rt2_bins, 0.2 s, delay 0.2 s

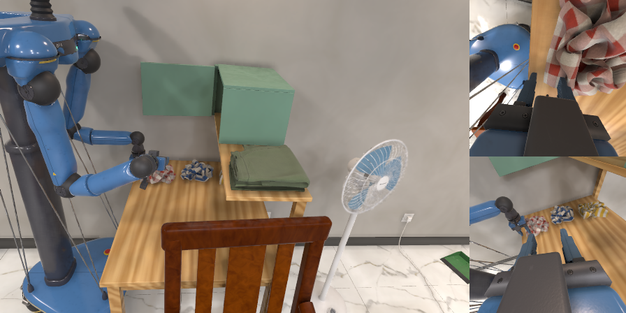R 429 -96 313, 15 92 -37, 99 -17 0, 50. L 289 209 34, 5 0 -100, 100 1 5, 44. Base. Camera 570 -1182 932, 14 87 -47, 99 -10 10

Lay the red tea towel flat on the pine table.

0 128 128 128 128 128 128 119 127 128 123 128 128 128 144 128 128 128
